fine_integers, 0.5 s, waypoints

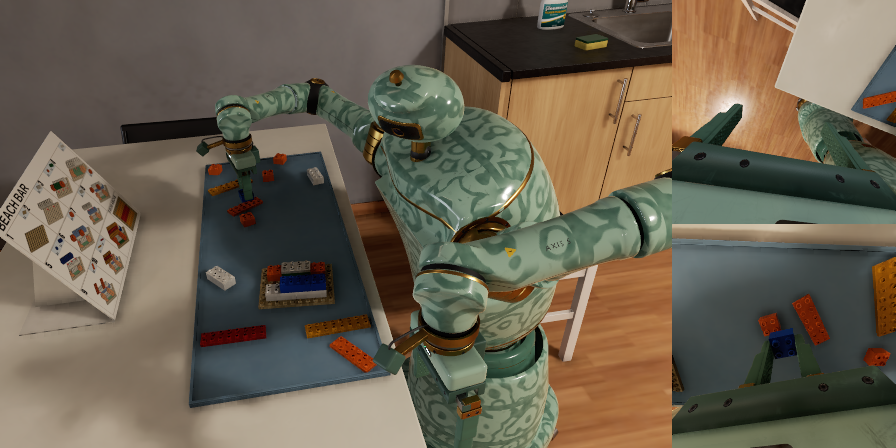R 489 -383 88, 0 -1 -100, 12 -99 1, 30. L 352 433 194, 0 0 -100, 0 -100 0, 110. Base. Camera 590 838 792, -22 -80 -56, -95 29 -5
48920,-38321,8802,31290,1928,-69,3042,35177,43259,19395,-31411,6,25,11000,0,0,0

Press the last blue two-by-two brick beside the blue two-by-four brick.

49025,-18151,11189,31398,-1527,-118,2047,35179,43277,19392,-31423,3,8,11000,0,-7,-1
